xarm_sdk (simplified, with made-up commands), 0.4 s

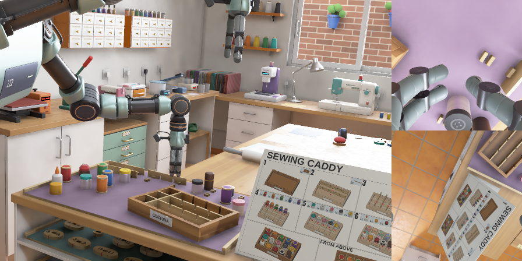R 624 3 1374, 0 0 -100, 0 100 0, 126, tips 0 -75 146, 12 74 147, -12 74 147. L 501 507 926, 1 -2 -100, 2 100 -2, 17, tips 0 18 146, 12 -17 147, -12 -16 147. Base. Camera 513 -1154 1436, 3 98 -21, 100 -1 7
right.set_servo_cartesian([623.9, 3.3, 1373.9, -179.9, -0.2, 180.0])
right.set_gripper_position(850)
right.move_thumb(0.0, -74.9, 145.6)
right.move_index(11.5, 73.6, 146.7)
right.move_middle(-11.5, 73.6, 146.7)
left.set_servo_cartesian([501.4, 507.3, 926.0, -178.7, 0.7, 178.8])
left.set_gripper_position(117)
left.move_thumb(0.0, 17.9, 145.9)
left.move_index(11.5, -16.7, 146.9)
left.move_middle(-11.5, -16.5, 146.7)
base.move(0.0, 0.0, 0.0)

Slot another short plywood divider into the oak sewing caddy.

right.set_servo_cartesian([624.0, 3.4, 1373.8, -179.9, -0.1, 180.0])
left.set_servo_cartesian([488.3, 559.7, 920.8, -179.8, 0.3, 161.2])
left.set_gripper_position(118)
left.move_thumb(0.0, 18.1, 145.9)
left.move_index(11.5, -16.8, 146.9)
left.move_middle(-11.5, -16.8, 146.4)
base.move(0.0, 0.1, 0.0)
